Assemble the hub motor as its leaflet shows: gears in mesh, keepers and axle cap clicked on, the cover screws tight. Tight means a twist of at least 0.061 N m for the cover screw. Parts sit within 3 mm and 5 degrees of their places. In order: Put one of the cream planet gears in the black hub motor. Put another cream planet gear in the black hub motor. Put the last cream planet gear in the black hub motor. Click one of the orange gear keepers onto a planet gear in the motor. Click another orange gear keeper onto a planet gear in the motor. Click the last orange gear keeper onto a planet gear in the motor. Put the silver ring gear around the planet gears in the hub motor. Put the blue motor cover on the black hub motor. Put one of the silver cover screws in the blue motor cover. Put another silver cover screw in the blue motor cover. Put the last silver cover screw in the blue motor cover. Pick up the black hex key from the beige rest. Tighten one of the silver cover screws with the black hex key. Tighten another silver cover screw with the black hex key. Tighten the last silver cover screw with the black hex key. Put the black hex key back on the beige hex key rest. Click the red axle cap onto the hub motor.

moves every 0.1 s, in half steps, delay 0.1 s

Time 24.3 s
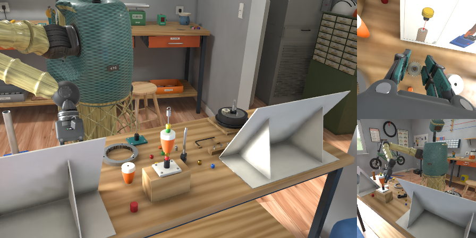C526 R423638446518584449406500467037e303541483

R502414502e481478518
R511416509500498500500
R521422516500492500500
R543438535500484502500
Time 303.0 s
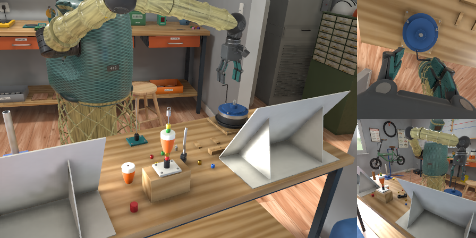C526 R558603569500600500413500451067e452519519

R500500500498394500500
R500500500500396500500
R500500500500396500500
R500502500500394500500
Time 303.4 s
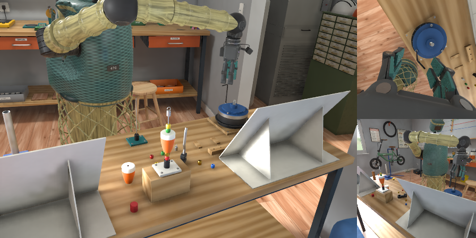C526 R558602569500600500476500403067e453528514

R500500502500394500500
R500500502500398500500
R500500500498400500500
R500500500498400500500
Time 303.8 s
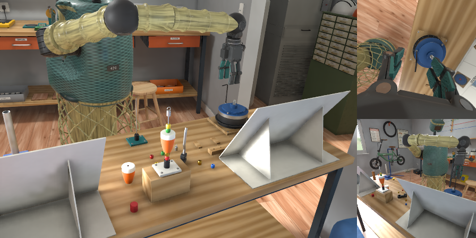C526 R558602569500600500553500415067e453536511

R500500500500400500500
R500500500500400500500
R500500500498400500500
R500500502500400500500
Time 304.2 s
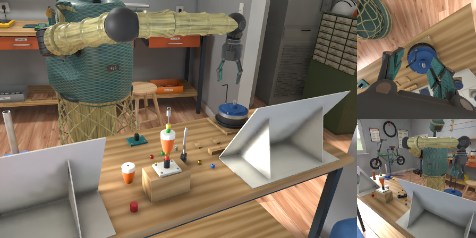C526 R558602569500600500597500476067e454542509

R500500502500400500500
R500500500498400500500
R498500500498400500500
R498500502498400500500
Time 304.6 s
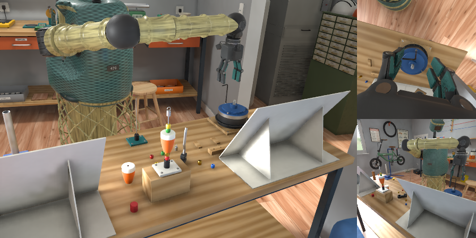C526 R558602569500600500586500551067e455547508

R500500500500400500500
R500506500500400500500
R500514500498400500500e506530498
R500518502498416500500
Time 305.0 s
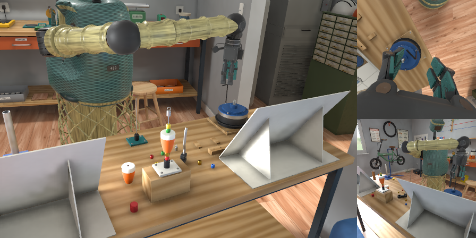C526 R558603569500600500536499593067e455551507

R500522502500454500500
R500518500500486500460
R500510500500500500460
R500502500500502500460
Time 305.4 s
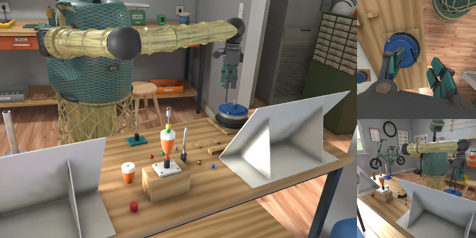C526 R558607569500600500496500600064e456556506

R500500500500500500460
R498500500500500500469
hold
hold
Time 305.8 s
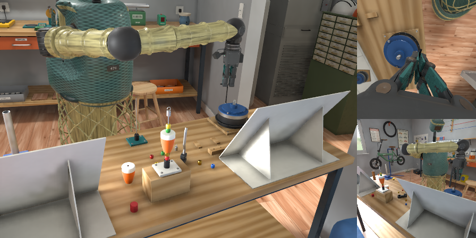C526 R558608569500600500497500600003e456556506

hold
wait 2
R512500503
R520500502500504500500
R516500501500524500500
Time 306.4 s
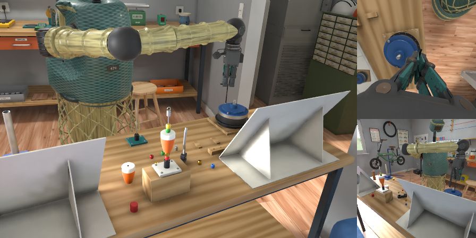C526 R559608569500600500497500600003e457556507

R506500496500548498500
R501500492500574498500
R499500490500592498500
R497502490500598498500
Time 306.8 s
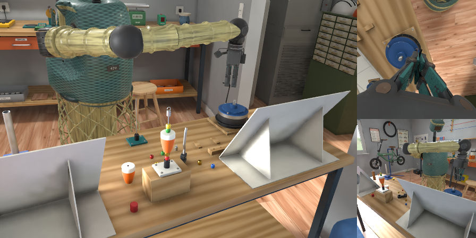C526 R561608568499600500531500595003e457554508

R493502493500600498500
R493502493500600500500e492486495
R492502495500602500500e492486495
R492502497500602500500e490482495
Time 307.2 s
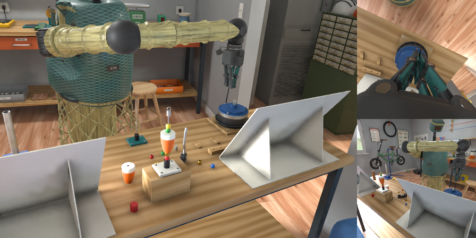C526 R559608567500600500588500547003e455551507

R490502499500600500500e492482497
R490502501500600500500
R490502503500600500500
R490502505500600500500
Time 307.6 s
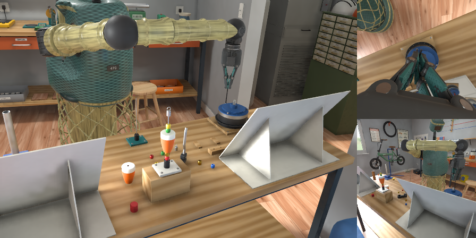C526 R557608566500600501596500471003e453547506

R493502507500600500500
R495502506500602502500
R495502508500602502500
R497502510500600500500
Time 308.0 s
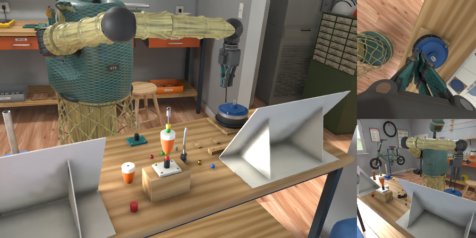C526 R556608567501600500557500418003e452540507

R497502510500600500500
R499502510500600502500
R501502510502602502500
R505502510502602502500
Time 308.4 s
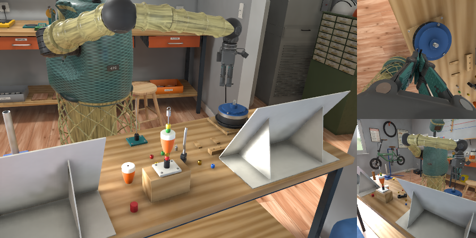C526 R555608569501600500483500401003e452533511

R505502510500600502500
R507504507500600500500
R508504505502600500500
R508504503502600500500
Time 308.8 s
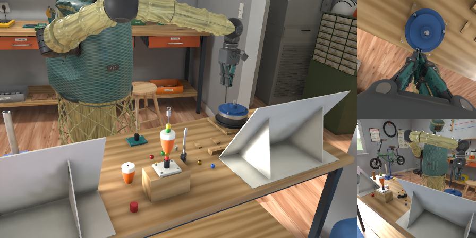C526 R556608571500600500414500450003e453525516

R510504503500600500500
R510504501500600500500
R510504499500600500500
R510504497500602500500
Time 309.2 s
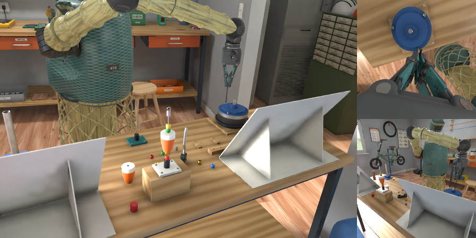C526 R558608572500600501401500515003e454518523

R508504495498594500500
R506504496498558502500
R502504498498520502525
R500504498500502500500
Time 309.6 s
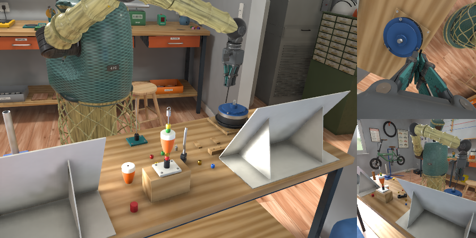C526 R560608571501600500435500576003e454511530

hold
hold
hold
hold
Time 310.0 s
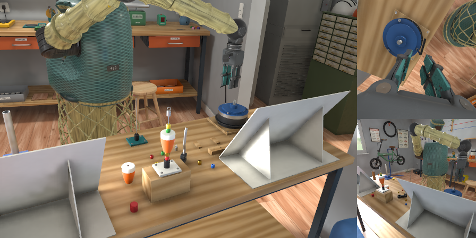C526 R560608571500600500437500578031e454511530

R491484493500456500536
R485472487500410500500
R489474489500396500500
R496484496498394500500
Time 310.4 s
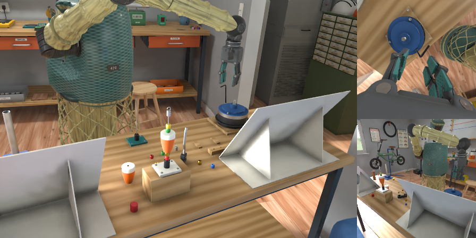C526 R558604569500600500410500544060e452513525

R500492502498394500500
R500498500500394500500
R500500498500394500500
R500502500498396500500
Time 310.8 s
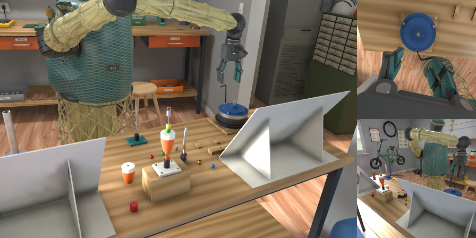C526 R558603569500600500403500474067e452521518

R500500502498396500500
R500500502500396500500
R500500498500398500500
R500500500498398500500
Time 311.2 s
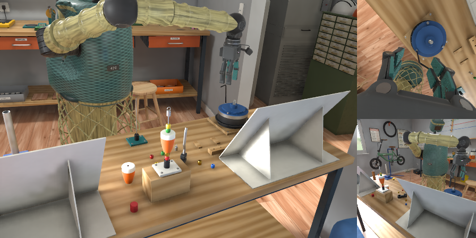C526 R558603569501600500461501408067e453530513

R500500502498400500500
R500500502500400500500
R500502500500400500500
R500500500498400500500e505532492
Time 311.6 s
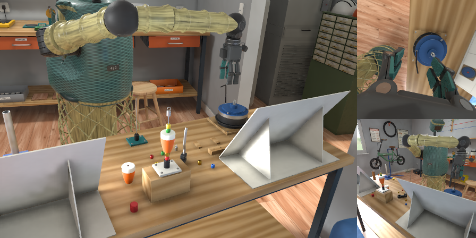C526 R558603569501600500537500407067e453537510

R500500502498400500500
R500500500498400500500
R500500500500400502500
R500500500500400502500
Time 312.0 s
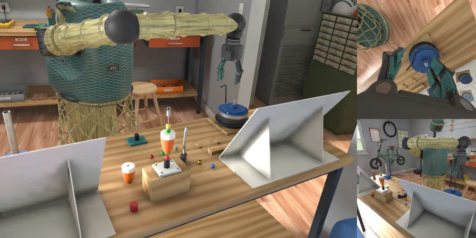C526 R558603569500600500591500459067e454543508

R500500502500400500500
R500500502498400500500
R500500500498400500500
R500500500500398500500
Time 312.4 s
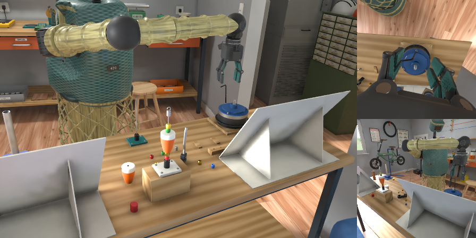C526 R558603569500600500597500525067e455548508

R500500500500400500500
R500500500500400500500e502522496
R500502500498400500500
R500512500498400500500
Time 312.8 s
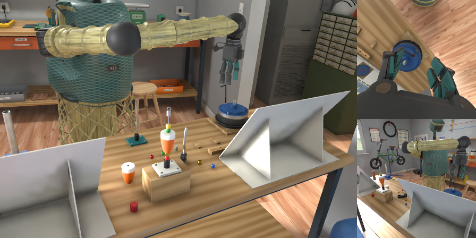C526 R558603569500600500543500590067e456552507

R500520500500410500500
R498522500500446500500
R498520500500482500460
R500512502500498500460
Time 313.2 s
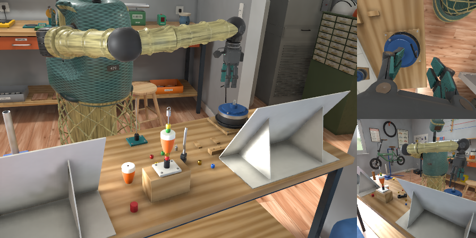C526 R558607569500600500491500600067e456556506

R500504502500502500460
R500500500500502500460
R500498500500500500477
hold
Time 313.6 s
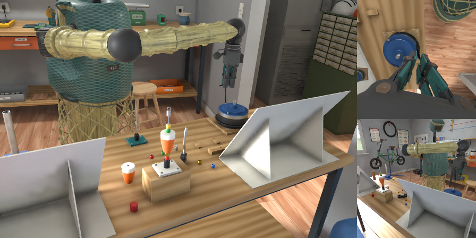C526 R558608569500600500492500600004e456557506

hold
hold
R510498503
R520498504500504500500
R516500501500524498500
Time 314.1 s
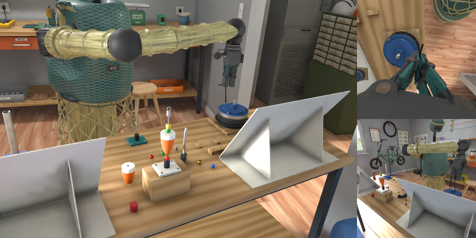C526 R559608569499600500491500600003e457557507

R506500496500548498500e498500498
R499500492500574498500
R497500490500592498500
R495502492500598500500
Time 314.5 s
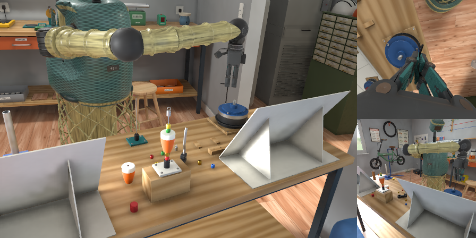C526 R561608569500600500527500596003e458557508

R495502492500600500500
R493502493502600500500
R492502495502600500500e491490493
R490502497500600500500e491492493
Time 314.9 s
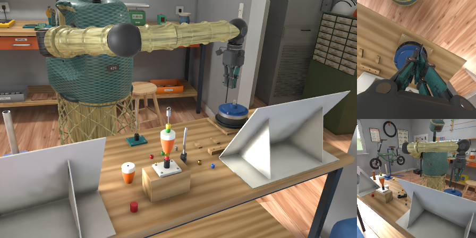C526 R560608567500600500586500551003e456553507

R490502499500600500500e494484497
R490502501500602500500e492482497
R490502503500602500500e494478500
R490502505500600500500
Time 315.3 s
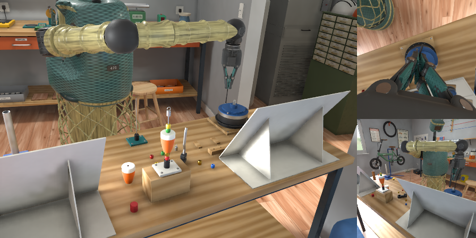C526 R557608566501600500597500476003e454550505

R492502505500600502500
R495502506500600502500
R495502508500600500500
R495502508500602500500
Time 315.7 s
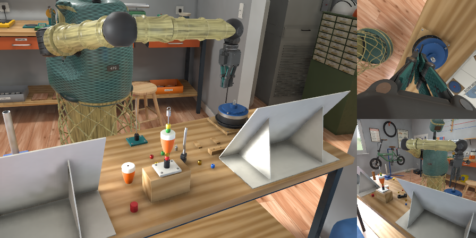C526 R556608568500600500553500415003e453544506

R497502508502602500500
R501502510502600502500
R501502510500600502500
R503502510500600502500e505476518
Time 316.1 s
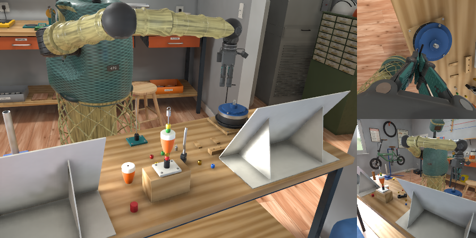C526 R555608569501600500487500401003e452537509

R505502510500600500500
R507502507500600500500
R507502507502602500500
R508502505502602500500
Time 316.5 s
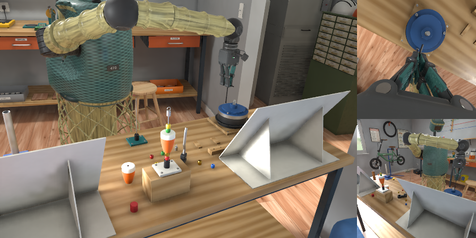C526 R556608571500600500416500445003e453531513

R510502503500600500500
R510502501500600500500
R510502499500600500500
R510502497500600500500
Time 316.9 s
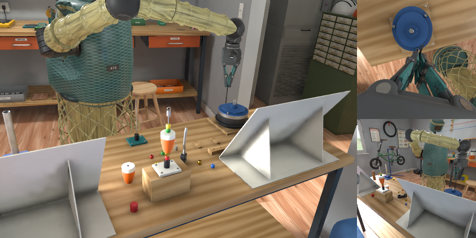C526 R558608572500600500402500520003e454523519

R508502495500594500500
R506502498498558500500
R502502498498520500525
hold
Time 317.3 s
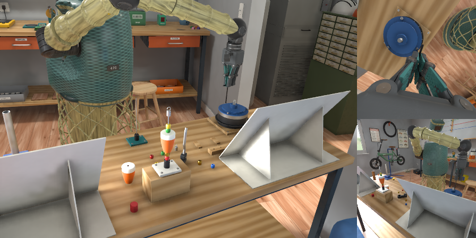C526 R560608571500600500433500574003e455517525

hold
hold
hold
hold
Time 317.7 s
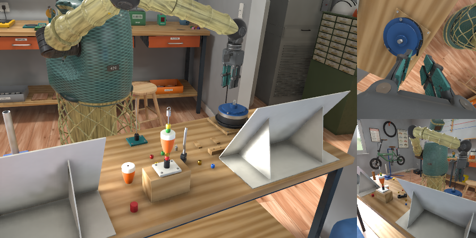C526 R560608571500600500434500575031e455517525

R500500500
hold
hold
R491486493500454500536
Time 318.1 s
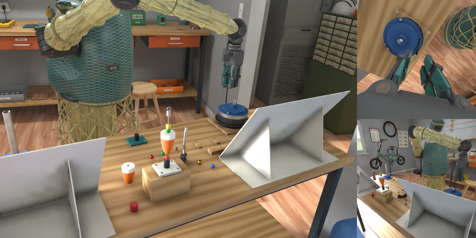C526 R560608571500600500434500575031e455517525

R485474485500410500500
R489474487500396500500
R496482496500394502500
R502492502500394502500
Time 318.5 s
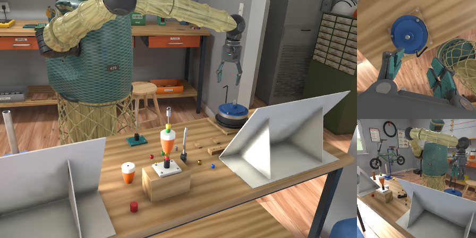C526 R558603569500600500402500520067e452520519

R502500502500394500500
R500500500500396500500
R498498500498396500500e505540482
R500500502498396500500
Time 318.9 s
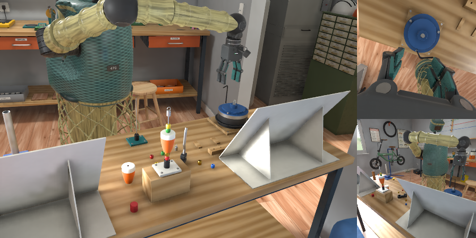C526 R558603569500600500418500443067e453529514

R500502500500398500500
R500500500500400500500
R500500500500400500500
R500500500500400500500
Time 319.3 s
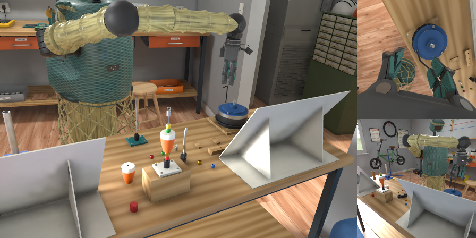C526 R558603569500600500483500402067e454537511

R500502500500400500500
R500500502498400500500
R500500502498400500500
R500500502500400500500
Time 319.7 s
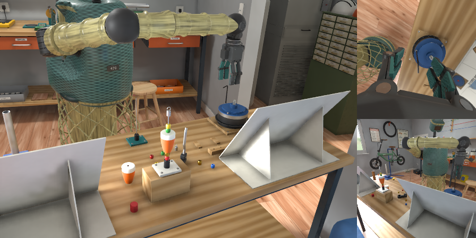C526 R558603569500600500556500417067e454542509

R500500498500400500500
R498500500500400500500
R500500502500400500500e504526496
R500500500498400500500
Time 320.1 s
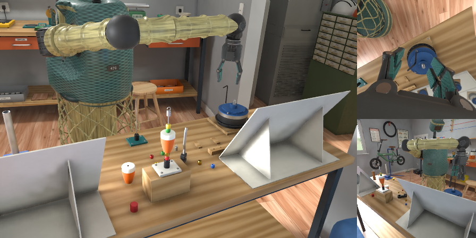C526 R558603569500600500598500480067e455547507

R500500500498400500500
R500500500498400500500
R500500502500400500500
R500500502500400500500
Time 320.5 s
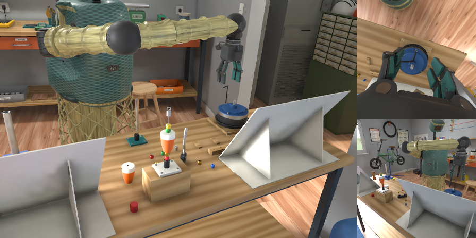C526 R558603569500600500589500546067e456551507

R500500500498400500500e504522498
R500502500498400500500
R500510500500398500500
R500518500500406500500
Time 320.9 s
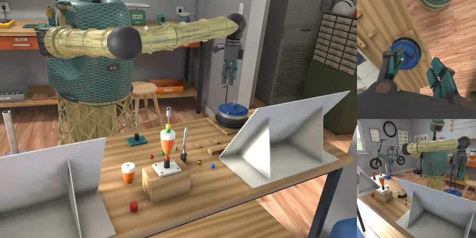C526 R558603569500600500522500598067e456556506

R500522500498444500500
R500520502498482500460
R498512502500498500460
R498504500500500500460
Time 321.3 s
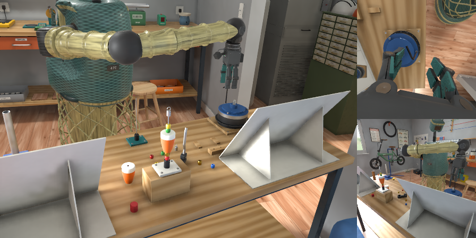C526 R558608569500600500487500599061e457559506

R500500500500500500460
R500498502500500500473
hold
hold
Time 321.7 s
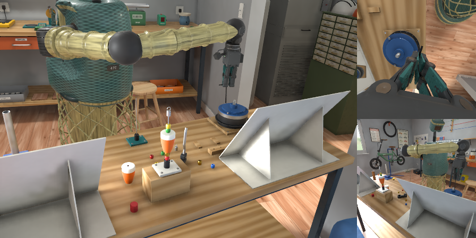C526 R558608569500600500487500599003e457559506

hold
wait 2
R510500501
R520500502500504500500
R518500503500524500500
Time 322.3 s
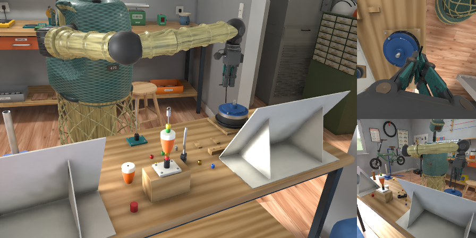C526 R559608569500600500487500599003e457559507

R508502497500548498500
R499502492500574496500
R497502490502592498500e491498491
R497504490502598500500e493498493
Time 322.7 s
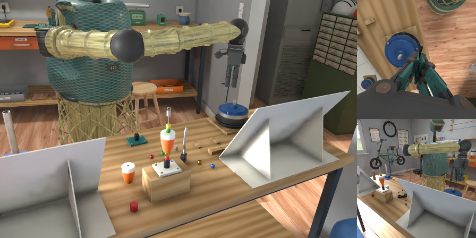C526 R561608569500600500522500598003e458558508

R495504492500600500500e494492495
R493502493500602500500
R492504495500602500500
R492504495500602500500
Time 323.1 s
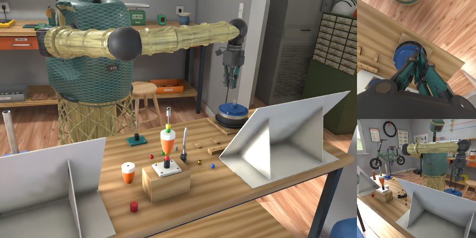C526 R560608567500600500578500563003e456556506

R490504497500594500500
R494504498500558500500
R498502498500522502500
hold
